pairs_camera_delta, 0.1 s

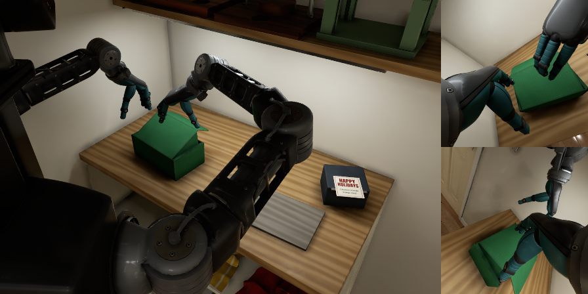R -129 -79 1099, 0 74 68, -96 -18 20, 96, tips 15 -12 123, 21 105 124, 4 106 125, -13 107 121. L -272 -119 1143, -7 89 45, -52 35 -78, 96, tips 15 12 123, 21 -102 125, 4 -106 125, -12 -107 122. Base. Camera 778, 0 -80 -60

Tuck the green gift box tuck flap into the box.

R: position x=+5 y=-2 z=+8 rotation rx=+4.7 ry=-1.2 rz=+8.3 grip=-1 thumb thumb_x=+0 thumb_y=+0 thumb_z=+1 index index_x=+0 index_y=+1 index_z=+0 middle middle_x=+0 middle_y=-1 middle_z=+0 ring ring_x=+0 ring_y=-1 ring_z=+1 | L: position x=+21 y=+21 z=-37 rotation rx=-2.5 ry=-0.3 rz=+2.0 thumb thumb_x=+0 thumb_y=+0 thumb_z=+0 index index_x=+0 index_y=-3 index_z=-2 middle middle_x=+0 middle_y=+0 middle_z=+0 ring ring_x=+0 ring_y=+1 ring_z=-1 | base forward=+0 left=+0 turn_left=+0.0
